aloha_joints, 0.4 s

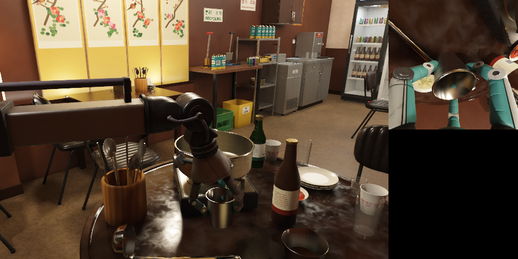R joints -66 189 206 0 -73 0, 425 828 128, 12 27 -95, 40 87 30, 54, tips 0 -39 146, 27 18 145, -28 17 145. Torso joints 628. Camera 821 360 513, -69 66 -31, 69 73 0
[-1.145, 0.189, 0.206, 0.004, -1.267, 0.000, 0.38, 0.000, -0.039, 0.146, 0.027, 0.018, 0.145, -0.028, 0.017, 0.145, 0.628]

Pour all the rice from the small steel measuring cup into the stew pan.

[-1.145, 0.189, 0.206, 0.004, -1.266, 0.000, 0.28, 0.000, -0.007, 0.133, -0.005, -0.003, 0.126, 0.005, -0.003, 0.125, 0.579]
